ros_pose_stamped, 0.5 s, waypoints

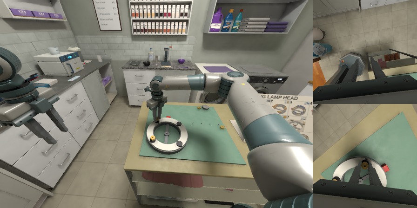R 634 -158 913, 0 0 -100, 44 -90 0, 25. L 471 273 1090, 0 0 -100, 94 -34 0, 44. Base. Camera 140 -21 1416, 78 -21 -60, -26 -97 0
right_pose: {position: {x: 0.6341, y: -0.1582, z: 0.9126}, orientation: {x: 0.975, y: 0.224, z: -0.001, w: 0.000}}
right_gripper: {position: 0.0255}
left_pose: {position: {x: 0.4712, y: 0.2730, z: 1.0904}, orientation: {x: 0.818, y: 0.575, z: 0.001, w: 0.000}}
left_gripper: {position: 0.0438}
base: {forward: 0.0000, left: 0.0000, turn_left: 0.000}

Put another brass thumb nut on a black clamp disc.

right_pose: {position: {x: 0.6342, y: -0.1573, z: 0.9083}, orientation: {x: 0.997, y: -0.079, z: -0.001, w: 0.001}}
right_gripper: {position: 0.0000}
left_pose: {position: {x: 0.4721, y: 0.2653, z: 1.0876}, orientation: {x: 0.800, y: 0.600, z: 0.000, w: 0.000}}
